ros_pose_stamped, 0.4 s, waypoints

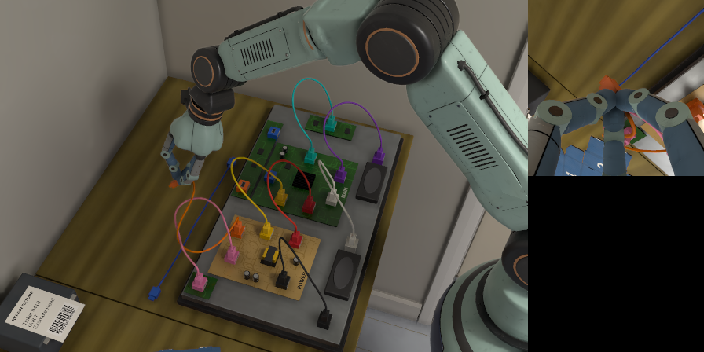R 603 -71 989, 27 20 -94, -95 -10 -30, 0, tips 0 -8 147, 6 4 148, -7 2 147. Base. Camera 212 622 1907, 20 -61 -76, -95 -32 0
pose: {position: {x: 0.6032, y: -0.0708, z: 0.9893}, orientation: {x: -0.741, y: 0.649, z: -0.036, w: 0.170}}
gripper: {position: 0.0000}
thumb: {thumb_x: 0.0000, thumb_y: -0.0079, thumb_z: 0.1471}
index: {index_x: 0.0060, index_y: 0.0036, index_z: 0.1475}
middle: {middle_x: -0.0069, middle_y: 0.0017, middle_z: 0.1470}
base: {forward: 0.0000, left: 0.0000, turn_left: 0.000}

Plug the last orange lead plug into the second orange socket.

pose: {position: {x: 0.5626, y: -0.1306, z: 0.9641}, orientation: {x: -0.775, y: 0.622, z: 0.112, w: -0.005}}
thumb: {thumb_x: 0.0000, thumb_y: -0.0014, thumb_z: 0.1436}
index: {index_x: -0.0021, index_y: -0.0014, index_z: 0.1422}
middle: {middle_x: 0.0022, middle_y: -0.0010, middle_z: 0.1425}
base: {forward: 0.0001, left: -0.0003, turn_left: 0.000}
